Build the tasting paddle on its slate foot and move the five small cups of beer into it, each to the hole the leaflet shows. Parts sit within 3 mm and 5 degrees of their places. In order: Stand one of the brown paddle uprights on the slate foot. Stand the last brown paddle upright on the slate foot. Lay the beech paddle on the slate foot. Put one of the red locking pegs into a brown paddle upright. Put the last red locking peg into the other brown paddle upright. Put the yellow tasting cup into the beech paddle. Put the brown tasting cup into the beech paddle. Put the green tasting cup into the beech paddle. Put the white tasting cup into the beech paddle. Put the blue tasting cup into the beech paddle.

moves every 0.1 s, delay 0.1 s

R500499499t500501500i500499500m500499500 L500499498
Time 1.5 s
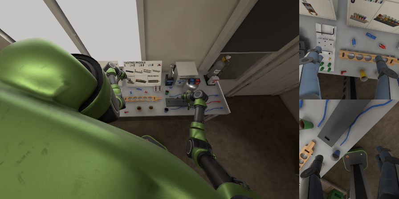C564 R573710347500600502576501435126t500425646i512574647m488574647e562648252 L435710404500600505600500509126t500575645i512426647m488426647e446646319

Rt500509500i500491500m500491500
Rt500512500i500488500m500488500
Rt500511500i500489500m500489500
Rt500510499i500490499m500490499
Rt500511500i500489500m500489500
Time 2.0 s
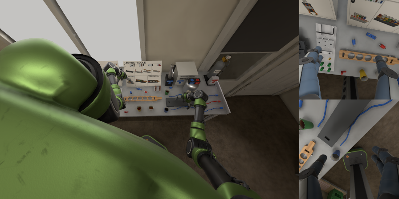C564 R573710348500600502576501435107t500437646i512561647m488561647e562648252 L435710404500600505600500509126t500575645i512426647m488426647e446646318

Rt500511500i500489500m500489500
Rt500512500i500488500m500488500
Rt500511500i500489500m500489500
Rt500511500i500489500m500489500
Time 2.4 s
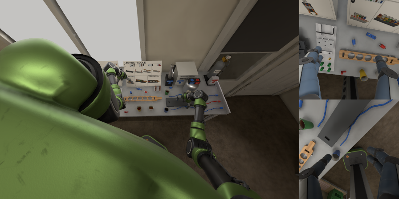C564 R573710348500600502576501435081t500451646i512548647m488548647e562648252 L435710404500600505600500509126t500575645i512426647m488426647e446646318

Rt500511500i500488500m500488500
Rt500512500i500488500m500488500
Rt500512500i500488500m500488500
Rt500512500i500488500m500488500
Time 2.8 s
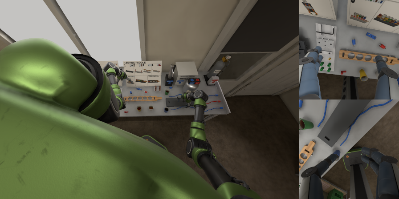C564 R573710348500600502576501435054t500464646i512535647m488535647e562648252 L435710404500600505600500509126t500575645i512426647m488426647e446646318

Rt500513500i500488500m500488500
Rt500504499i500497499m500497499
Rt500512497i500491498m500491498
Rt500503499i500498499m500498499
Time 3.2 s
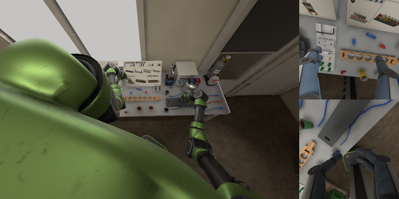C564 R573710348500600502576501435032t500476646i512524647m488524647e562648252 L435710404500600505600500509126t500575645i512426647m488426647e446646318

Rt500511497i500491498m500491498
Rt500500501i500498501m500498501
Rt500504500i500497500m500497500
Rt500511497i500492498m500492498
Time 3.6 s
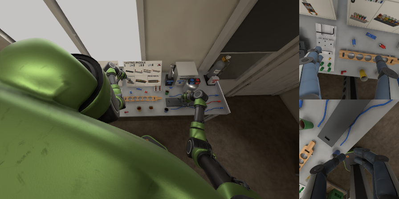C564 R573710348500600502576501435019t500483644i512518646m488518646e562648252 L435710404500600505600500509126t500575645i512426647m488426647e446646318

Rt500501500i500498500m500498500
Rt500495502i500502501m500502501
hold
hold
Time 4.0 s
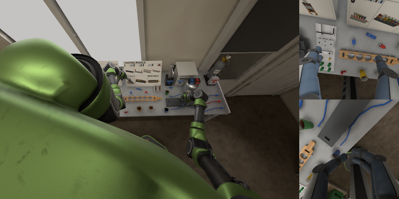C564 R573710348500600502576501435016t500484644i512517646m488517646e562648252 L435710404500600505600500509126t500575645i512426647m488426647e446646318

hold
hold
hold
R500499498
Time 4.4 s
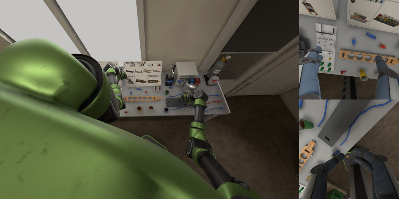C564 R573710348500600502576501435021t500480646i512519646m488519646e562648252 L435710404500600505600500509126t500575645i512426647m488426647e446646318

R501499497
hold
R501499497
hold
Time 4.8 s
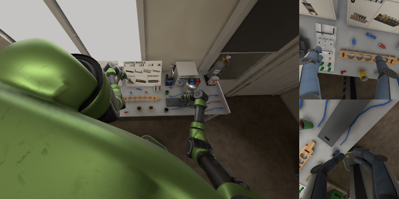C564 R573710347500600502576501435021t500480646i512519646m488519646e562648251 L435710404500600505600500509126t500575645i512426647m488426647e446646318

hold
hold
B501499504
B505497513
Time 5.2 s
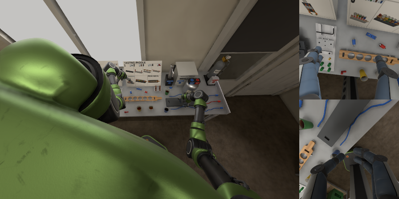C564 R574710347500600502576501435021t500480646i512519646m488519646e562648252 L435710404500600505600500509126t500575645i512426647m488426647e446646318

B510495526
B516492539
B520490550
R501500500 B524489559
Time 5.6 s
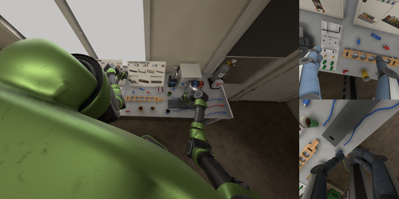C564 R574710348500600502576501435021t500480646i512519646m488519646e564648255 L436710405500600505600500509126t500575645i512426647m488426647e446646319

B527488566
B529486571
B529486574
B529486574
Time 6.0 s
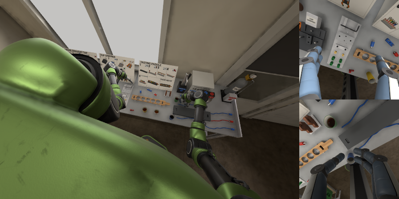C564 R573710347500600502576501435021t500480646i512519646m488519646e563648254 L435710404500600504600500509126t500575645i512426647m488426647e445646318

B529487572
L500499499 B527487568
B524489561
B521490552
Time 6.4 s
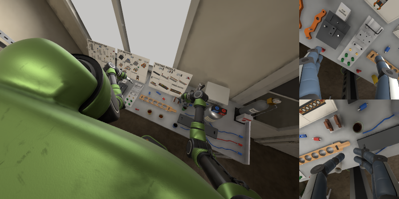C564 R573710347500600502576501435021t500480646i512519646m488519646e562648253 L435710404500600504600500509126t500575645i512426647m488426647e445646318

L500498498 B517492541
B511494529
B506497516
hold
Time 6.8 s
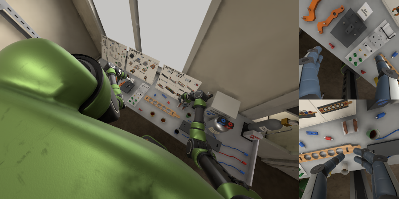C564 R573710347500600502576501435021t500480646i512519646m488519646e561648251 L435710404500600504600500509126t500575645i512426647m488426647e445646318

hold
hold
hold
hold
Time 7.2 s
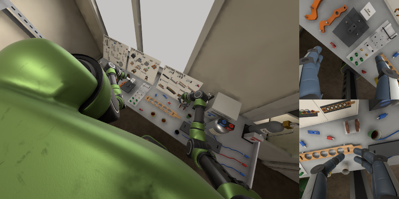C564 R573710347500600502576501435021t500480646i512519646m488519646e562648252 L435710404500600505600500509126t500575645i512426647m488426647e446646319

R501502499 L501501499
R500507498e500508501 L500507498e500508501
R500516498e500517501 L500516498e500517501
R499524498e500524501 L500524498e500524501
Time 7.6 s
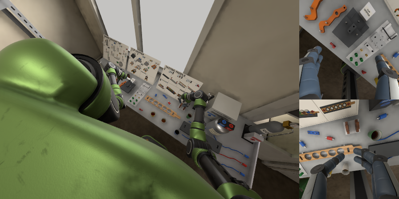C564 R573710347500600502576501435021t500480646i512519646m488519646e562649251 L435710404500600505600500509126t500575645i512426647m488426647e446647318

R500529499e501526502 L500528499e500526502
R500529499e501526502 L500528499e500526502
R501523499e500526501 L500523499e500526501
R501514499e500518501 Le500518501
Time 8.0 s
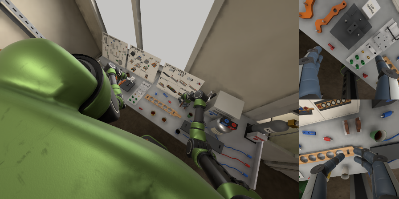C564 R573711347500600502576501435021t500480646i512519646m488519646e562649251 L435711404500600504600500509126t500575645i512426647m488426647e446647319

L500505498
R500501498
hold
hold
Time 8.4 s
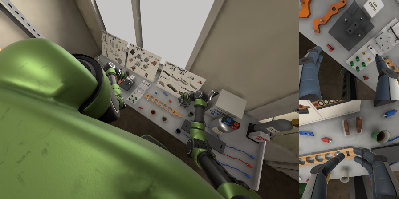C564 R573710347500600502576501435021t500480646i512519646m488519646e562648251 L435710404500600505600500509126t500575645i512426647m488426647e446646318

hold
hold
R502500501502500498500
R504500504505499495500
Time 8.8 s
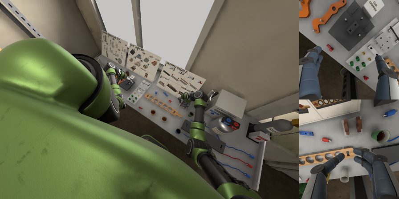C564 R573710347500600502576501435021t500480646i512519646m488519646e562648251 L435710404500600505600500509126t500575645i512426647m488426647e446646318

R507500507509498491500
R510500511513497487500
R513501514516497485500
R514502515517497483500
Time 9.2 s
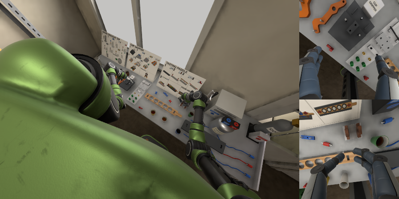C564 R576710350510599513577500437021t500480646i512519646m488519646e560650248 L435710404500600505600500509126t500575645i512426647m488426647e446646318

R514505515517497483500
R514507516517497483500
R513515513515497485500
R511521511513498488500
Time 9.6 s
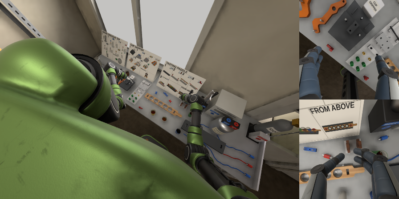C564 R581712356528591531579497439021t500480646i512519646m488519646e558651244 L435710404500600505600500509126t500575645i512426647m488426647e446646319

R507524506509499492500
R503523502
R501516499
hold
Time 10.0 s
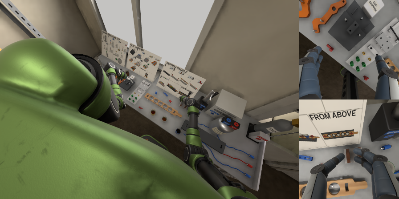C564 R583719359535585540580495440021t500480646i512519646m488519646e558651244 L435710404500600505600500509126t500575645i512426647m488426647e446646319

hold
hold
R500500499
hold
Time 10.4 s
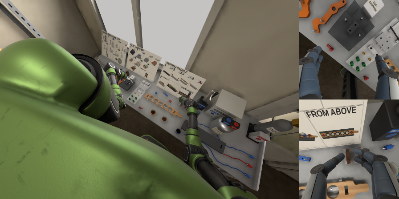C564 R583721359535585540580495440021t500480646i512519646m488519646e558651244 L435710404500600505600500509126t500575645i512426647m488426647e446646319

hold
hold
R499508500500499500500
R498518502
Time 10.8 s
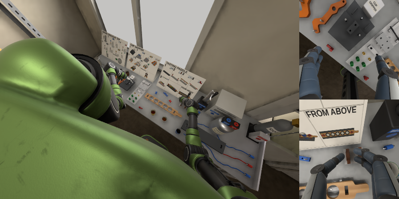C564 R583721359535585540580495440021t500480646i512519646m488519646e558651245 L435710404500600505600500509126t500575645i512426647m488426647e446646319

R498528502
R499532501t500505500i500496500m500496500
R500532499
R500527499t500506500i500496500m500496500
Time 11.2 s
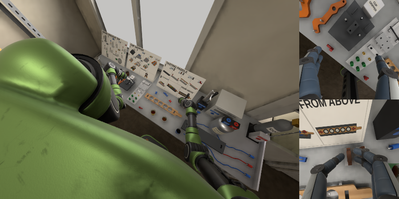C564 R583730360535585540580495440018t500482646i512517646m488517646e559649249 L435710404500600505600500509126t500575645i512426647m488426647e446646319

R500517498t500506500i500495500m500495500
R500508498t500506500
Rt500503500i500495500m500495500
Rt500504498i500498499m500498499
